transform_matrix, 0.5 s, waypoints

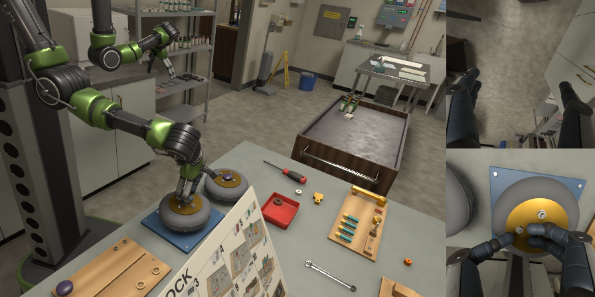R 592 -188 76, 0 -1 -100, -14 -99 1, 18, tips 0 -18 130, 12 17 131, -12 17 131. L 167 550 194, 4 13 -99, -98 17 -1, 126, tips 0 75 145, 12 -74 147, -12 -74 147. Base. Camera 781 -837 648, -14 85 -50, 97 23 12
right matrix: 0.991 -0.137 -0.002 0.592 -0.137 -0.991 -0.006 -0.188 -0.001 0.006 -1.000 0.076; gripper: 0.018; thumb: 0.000 -0.018 0.130; index: 0.012 0.017 0.131; middle: -0.012 0.017 0.131
left matrix: -0.169 -0.985 0.036 0.167 -0.976 0.172 0.133 0.550 -0.137 -0.012 -0.990 0.194; gripper: 0.126; thumb: 0.000 0.075 0.145; index: 0.012 -0.074 0.147; middle: -0.012 -0.074 0.147
base: 0.000 0.000 0.000

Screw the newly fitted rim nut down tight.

right matrix: 0.882 -0.472 0.003 0.592 -0.472 -0.882 0.003 -0.187 0.001 -0.004 -1.000 0.074; gripper: 0.019; thumb: 0.000 -0.019 0.130; index: 0.012 0.018 0.131
left matrix: -0.169 -0.985 0.037 0.166 -0.976 0.172 0.133 0.550 -0.138 -0.013 -0.990 0.194
